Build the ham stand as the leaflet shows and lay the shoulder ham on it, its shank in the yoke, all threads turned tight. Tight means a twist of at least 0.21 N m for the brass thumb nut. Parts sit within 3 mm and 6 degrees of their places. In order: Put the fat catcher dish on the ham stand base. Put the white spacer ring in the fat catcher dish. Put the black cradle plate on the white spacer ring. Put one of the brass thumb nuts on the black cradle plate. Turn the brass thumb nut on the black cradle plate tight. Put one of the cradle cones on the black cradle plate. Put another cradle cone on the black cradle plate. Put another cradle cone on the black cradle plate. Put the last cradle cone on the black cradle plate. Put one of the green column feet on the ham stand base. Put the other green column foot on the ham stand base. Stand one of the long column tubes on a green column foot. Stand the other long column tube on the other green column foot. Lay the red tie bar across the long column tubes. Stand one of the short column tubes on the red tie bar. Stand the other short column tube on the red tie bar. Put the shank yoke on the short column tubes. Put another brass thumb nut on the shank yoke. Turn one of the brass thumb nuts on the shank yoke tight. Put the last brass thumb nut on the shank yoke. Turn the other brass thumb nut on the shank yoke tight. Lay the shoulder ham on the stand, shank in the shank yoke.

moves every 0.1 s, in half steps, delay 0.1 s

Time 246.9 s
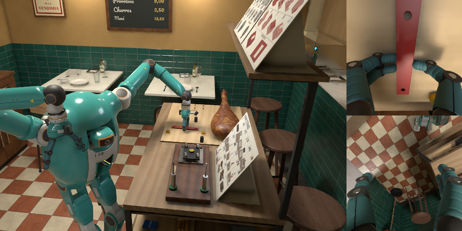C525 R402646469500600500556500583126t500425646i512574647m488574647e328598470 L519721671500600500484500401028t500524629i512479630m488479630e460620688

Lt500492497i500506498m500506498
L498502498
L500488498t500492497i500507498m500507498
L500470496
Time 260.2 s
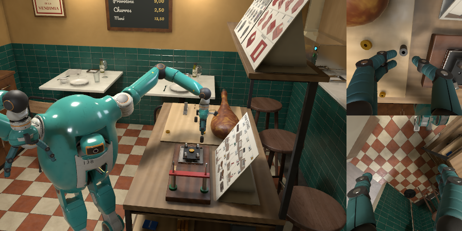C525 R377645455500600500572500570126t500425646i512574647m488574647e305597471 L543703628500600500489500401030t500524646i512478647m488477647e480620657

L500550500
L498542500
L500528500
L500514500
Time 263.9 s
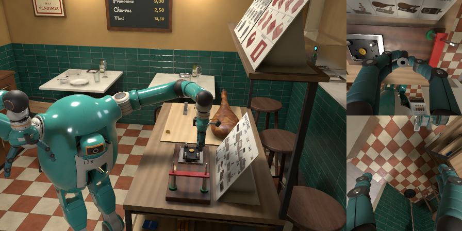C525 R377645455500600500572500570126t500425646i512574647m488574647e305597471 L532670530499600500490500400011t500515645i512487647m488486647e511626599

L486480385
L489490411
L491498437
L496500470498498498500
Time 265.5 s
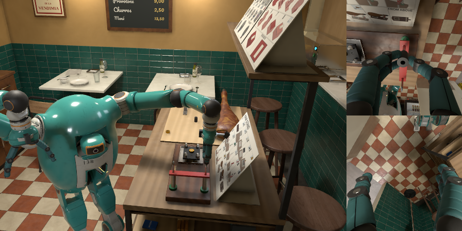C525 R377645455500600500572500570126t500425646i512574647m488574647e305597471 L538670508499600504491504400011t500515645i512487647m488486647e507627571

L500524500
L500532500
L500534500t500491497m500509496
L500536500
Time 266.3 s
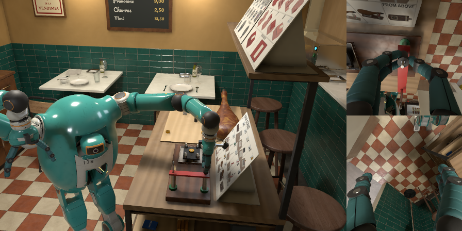C525 R377645455500600500572500570126t500425646i512574647m488574647e305597471 L538684508500600504491504400011t500515645i512487646m488487646e509634573

L500512500
hold
hold
hold
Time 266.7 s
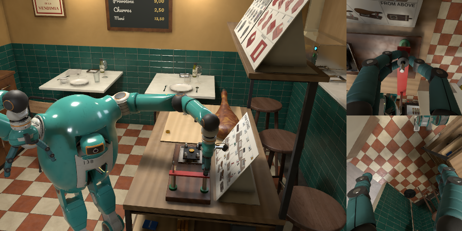C525 R377645455500600500572500570126t500425646i512574647m488574647e305597471 L538685508500600504491504400011t500515645i512487646m488487646e509634574

hold
Lt500495499i500504499m500504499
Lt500501500i500501500m500501500
Lt500501500i500498500m500499500
Lt500503500i500497500m500497500
Lt500503500i500496500m500496500
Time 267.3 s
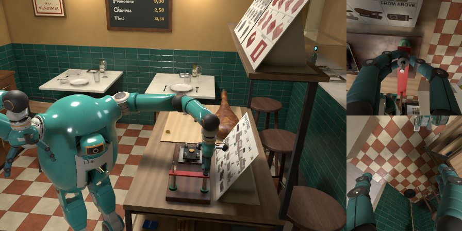C525 R377646455500600500572500570126t500425646i512574647m488574647e305597471 L538685508500600504491504400015t500517646i512485647m488485646e509634574

Lt500508500i500491500m500491500
hold
Li500494500
hold
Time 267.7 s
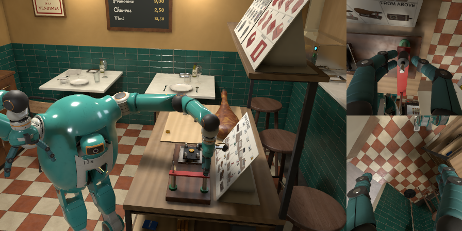C525 R377645455500600500572500570126t500425646i512574647m488574647e305597471 L538686508500600504491504400030t500524646i512477647m488477647e509634574

hold
L500486498
L500460498
L502430504
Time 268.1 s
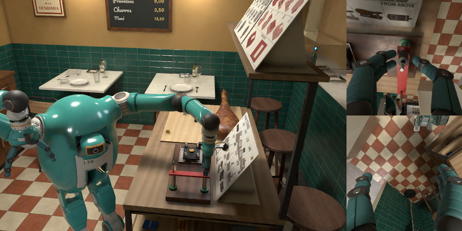C525 R377645455500600500572500570126t500425646i512574647m488574647e305597471 L538682508500600504491504400032t500525646i512476647m488476647e508633573

L505410520
L513420551500502500500
L523458591e513474583
L530494618498502500500
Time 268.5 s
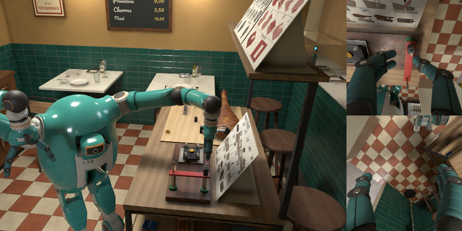C525 R377646455500600500572500569126t500425646i512574647m488574647e305597471 L540667519500600504490504401032t500525646i512476647m488476647e509625581

L531512628
L531520628
L531522626500502502500
L531522624
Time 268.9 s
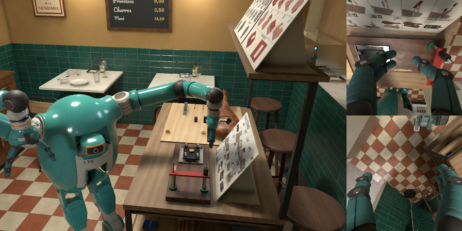C525 R377646455500600500572500569126t500425646i512574647m488574647e305597471 L546670547500600503489503401032t500525646i512476647m488476647e510626608

L529524620498502500500
L524524603
L518522577
L512516545
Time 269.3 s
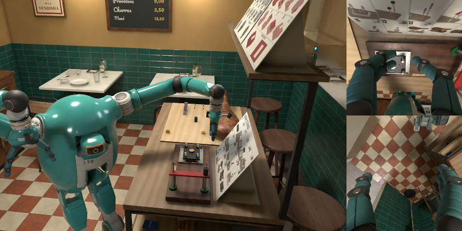C525 R377645455500600500572500570126t500425646i512574647m488574647e305597471 L551675569500600502488502401032t500525646i512476647m488476647e506627625

hold
L502500502
L500500500
hold
B499501505
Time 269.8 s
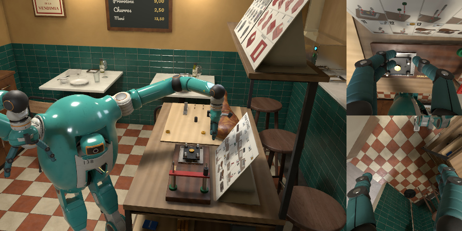C525 R377645455500600500572500570126t500425646i512574647m488574647e305597471 L552676571500600502488502401032t500525646i512476647m488476647e506627626

B497504518
B494509535
B492513551
B490515561
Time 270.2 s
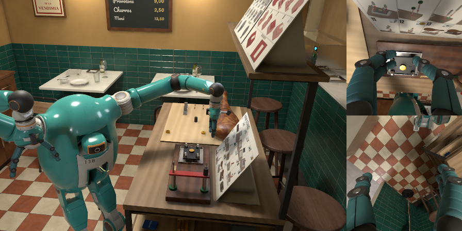C525 R385646457500600501567499574126t500425646i512574647m488574647e315597468 L551676585500600502495502400032t500525646i512476647m488476647e500627641

B489515564
B490514560
B492512550
B494508535
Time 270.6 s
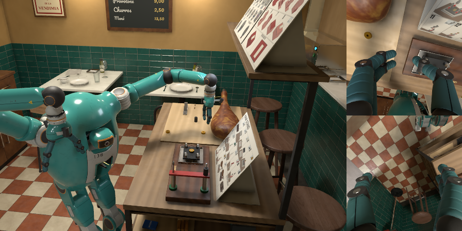C525 R406645468500600500552500585126t500425646i512574647m488574647e334597465 L546676624500600502514502401032t500525646i512476647m488476647e486627668

B497504517
hold
hold
hold
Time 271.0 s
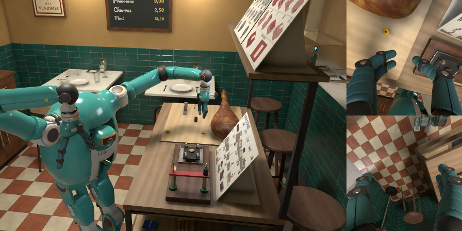C525 R411645471500600500548500588126t500425646i512574647m488574647e337597465 L543676633499600502518502402032t500525646i512476647m488476647e483627672

hold
hold
L499502522
L497506546
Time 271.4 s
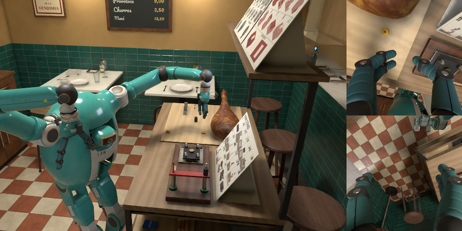C525 R411645471500600500548500588126t500425646i512574647m488574647e337597465 L543676633499600502518502402032t500525646i512476647m488476647e482627673

L496512574
L495520594498502500500
L492526606
L492530608
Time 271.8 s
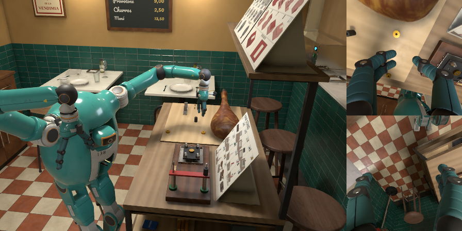C525 R411645470500600500548500588126t500425646i512574647m488574647e337597465 L542679651499600501518501402032t500525646i512476647m488476647e474626681

L494534608500502498500
L494538610
L492544608498502500500
L492546604
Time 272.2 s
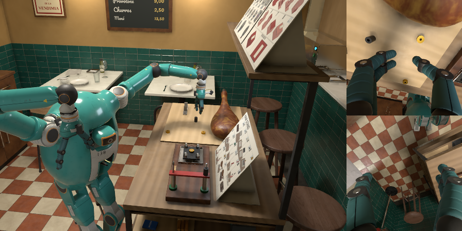C525 R411645470500600500548500588126t500425646i512574647m488574647e337597465 L540687674500600501517501401032t500525646i512476647m488476647e467625686

L495546598
L495544588
L496536566500502498500
L498526544
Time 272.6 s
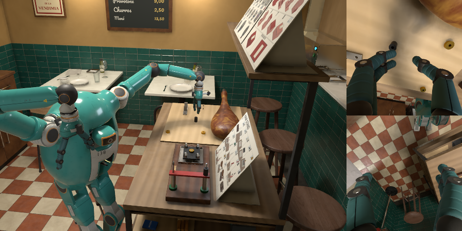C525 R411645470500600500548500588126t500425646i512574647m488574647e337597465 L539696694499600500516500401032t500525646i512476647m488476647e466627687

L499514522
hold
hold
hold
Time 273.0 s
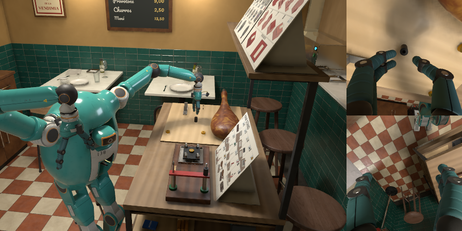C525 R411645470500600500548500588126t500425646i512574647m488574647e337597465 L539699698500600500515500401032t500525646i512476647m488476647e467627687

L500500500
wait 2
L500502498
hold
L500500500
hold
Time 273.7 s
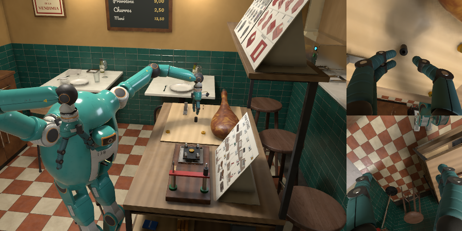C525 R411645470500600500548500588126t500425646i512574647m488574647e337597465 L539699698500600500515500401032t500525646i512476647m488476647e467627687

L500502500t500499500i500501500
L500518500m500501500
L498538498
L498550498
L500550500
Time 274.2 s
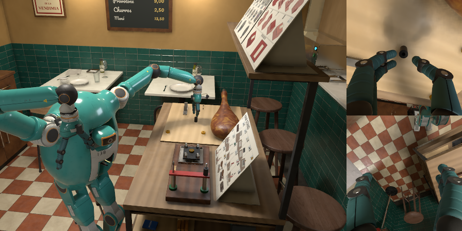C525 R411645470500600500548500588126t500425646i512574647m488574647e337597465 L538706698500600500515500401030t500524646i512477647m488477646e468629687

L500540500
L500526500
L498512500
hold
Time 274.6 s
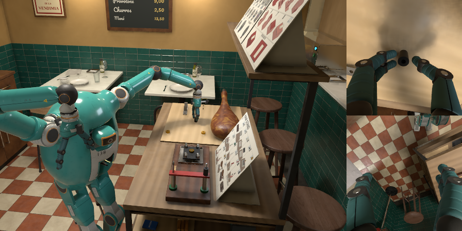C525 R411645470500600500548500588126t500425646i512574647m488574647e337597465 L538712698500600500515500401030t500524646i512477647m488477646e469630687

L500500500
hold
Lt500496500i500504500m500504500
Lt500495500i500505500m500505500
Lt500495500i500505500
Lt500495500i500505500m500505500
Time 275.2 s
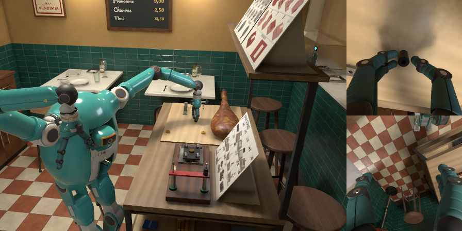C525 R411645470500600500548500588126t500425646i512574647m488574647e337597465 L538712698500600500515500401023t500520646i512481647m488480646e469630687

Lt500495500i500505500m500505500
Lt500495500i500505500m500505500
Lt500497500i500505500m500505500
Lt500498499i500502499m500501499
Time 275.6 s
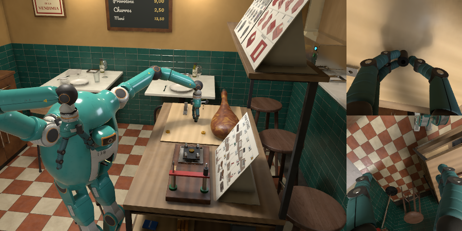C525 R411645470500600500548500588126t500425646i512574647m488574647e337597465 L538712698500600500515500401014t500516646i512485647m488485647e469630687

Lt500494497i500505498m500503498
Lt500489495i500507496m500506497
L500498500t500489495i500508496m500507497
L500482500t500490496i500508497m500507498
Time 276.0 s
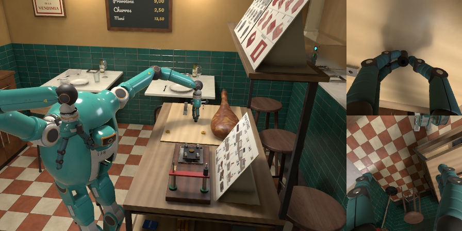C525 R411645470500600500548500588126t500425646i512574647m488574647e337597465 L538712698500600500515500401012t500515645i512486646m488486646e469630687

L498462494
L492450468
L483448437
L477454407
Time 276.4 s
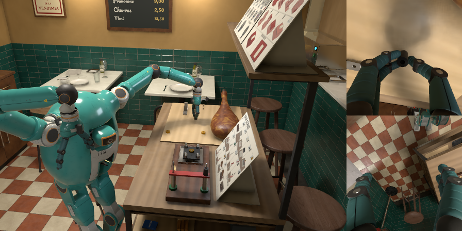C525 R411645471500600500548500588126t500425646i512574647m488574647e337597465 L537704693500600500515500401011t500514645i512486646m488486646e465626688

L472460386
L471464378
L471466378
L469468376
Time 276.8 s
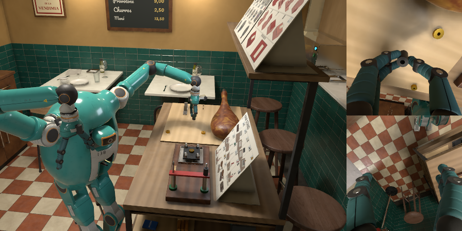C525 R411645470500600500548500588126t500425646i512574647m488574647e337597465 L532696669501600501515500401011t500514645i512486646m488486646e462623689

L469468376498498502500
L469468376
L471470376
L471472376e548514469
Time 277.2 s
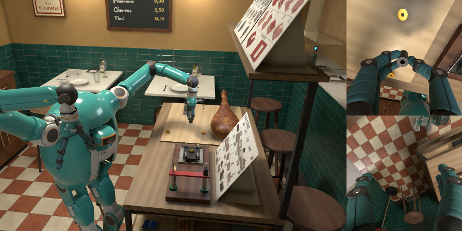C525 R411645470500600500548500588126t500425646i512574647m488574647e337597465 L525689642501600500516500401011t500514645i512486646m488486646e468624686

L469472376e552508459
L469470376
L469474378500500502500
L469474376
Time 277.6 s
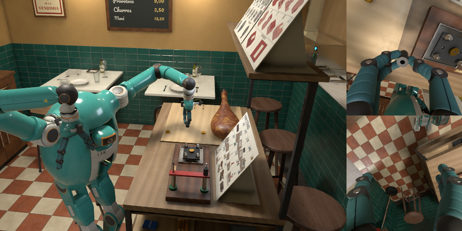C525 R411646470500600500548500588126t500425646i512574647m488574647e337597465 L519683615501600500516500401011t500514645i512486646m488486646e480627675

L469476374
L469476374
L469476376e552496401
L467476376
